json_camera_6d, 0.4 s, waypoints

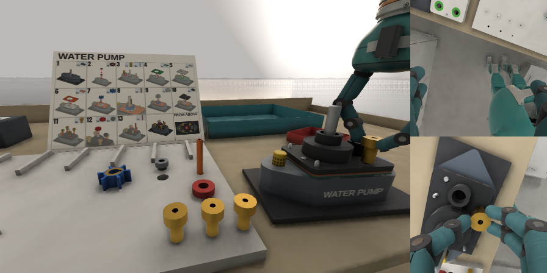R 241 -1 250, 1 95 31, 48 26 -84, 16, tips 0 -17 145, 12 16 146, -12 16 146. L -355 -193 -83, 0 95 31, 88 -15 46, 126, tips 0 75 145, 12 -74 147, -12 -74 147. Base. Head -29 18. Camera 188, 0 -95 -31
{"right": {"position": [0.241, -0.001, 0.250], "rotation": [0.878, -0.157, 0.452, 0.478, 0.265, -0.837], "gripper": 0.016, "thumb": [0.000, -0.017, 0.145], "index": [0.012, 0.016, 0.146], "middle": [-0.012, 0.016, 0.146]}, "left": {"position": [-0.355, -0.193, -0.083], "rotation": [-0.480, -0.275, 0.833, 0.877, -0.151, 0.456], "gripper": 0.126, "thumb": [0.000, 0.075, 0.145], "index": [0.012, -0.074, 0.147], "middle": [-0.012, -0.074, 0.147]}, "base": [0.000, 0.000, 0.000], "head": [-0.499, 0.319]}

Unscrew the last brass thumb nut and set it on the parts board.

{"right": {"position": [0.243, -0.001, 0.250], "rotation": [1.000, -0.006, -0.005, -0.003, 0.303, -0.953], "gripper": 0.022, "thumb": [0.000, -0.020, 0.145], "index": [0.012, 0.020, 0.146], "middle": [-0.012, 0.018, 0.146]}, "left": {"position": [-0.355, -0.193, -0.083], "rotation": [-0.480, -0.275, 0.833, 0.877, -0.151, 0.456], "gripper": 0.126, "thumb": [0.000, 0.075, 0.145], "index": [0.012, -0.074, 0.147], "middle": [-0.012, -0.074, 0.147]}, "base": [0.000, 0.000, 0.000], "head": [-0.496, 0.317]}
